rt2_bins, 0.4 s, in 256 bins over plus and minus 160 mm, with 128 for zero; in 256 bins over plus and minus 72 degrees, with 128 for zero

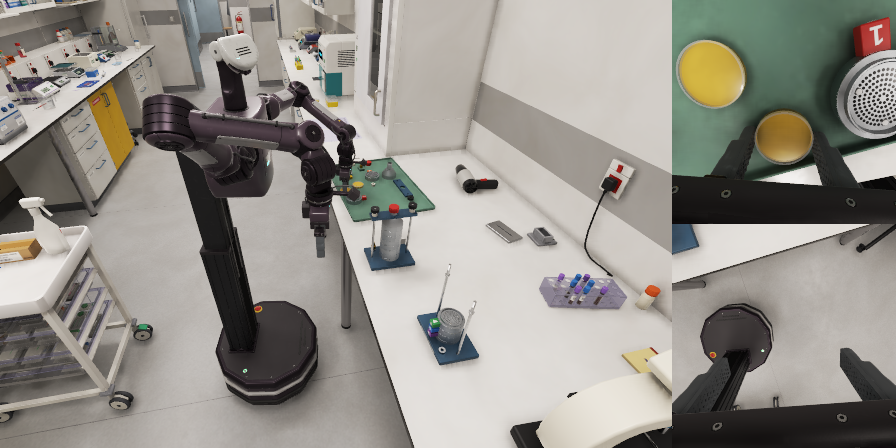R 323 -378 314, 0 0 -100, 0 -100 0, 110. L 421 383 23, 1 0 -100, -17 -99 0, 56. Base. Camera 358 -1113 901, 1 81 -59, 100 -2 -1

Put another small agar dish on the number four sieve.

0 128 128 128 128 128 128 0 128 128 141 128 128 128 134 128 128 128
